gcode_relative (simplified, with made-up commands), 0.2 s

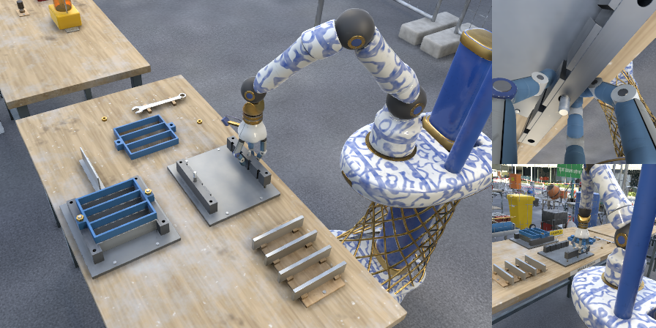R 477 -136 55, -2 5 -100, -97 -24 1, 14, tips 0 -31 146, 6 6 141, -4 5 146. Base. Camera 935 849 1031, -30 -67 -68, -93 36 5

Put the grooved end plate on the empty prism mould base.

G91 G1 X0.0 Y-0.1 Z-0.9 A0.0 B0.0 C0.0 S14.1
